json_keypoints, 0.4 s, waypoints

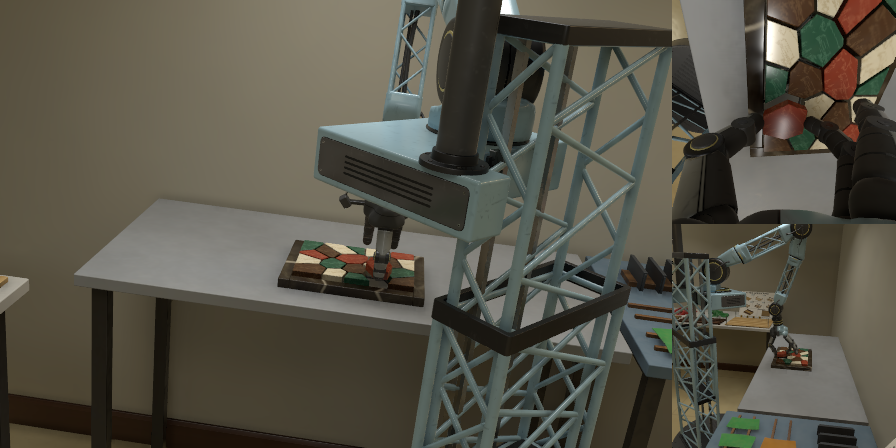R 393 -184 73, 12 -11 -99, 69 -70 16, 53, tips 0 -39 176, 30 98 175, 0 37 178, -30 94 176. Base. Camera -647 968 681, 68 -66 -33, -67 -74 11
{"arm": {"points": [378.7, -170.8, 191.0, 367.1, -158.5, 66.6, 417.9, -210.0, 78.4], "thumb": [0.0, -39.2, 175.7], "index": [30.3, 98.3, 175.4], "middle": [0.0, 37.4, 178.0], "ring": [-30.3, 94.4, 175.9]}, "base": [0.0, 0.0, 0.000]}

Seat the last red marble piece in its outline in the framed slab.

{"arm": {"points": [379.0, -170.0, 177.6, 372.4, -162.8, 54.4, 413.3, -204.1, 63.8], "thumb": [0.0, -31.0, 174.7], "index": [30.3, 98.2, 175.5], "middle": [0.0, 24.5, 175.0], "ring": [-30.3, 94.3, 175.9]}, "base": [0.1, 0.0, 0.000]}
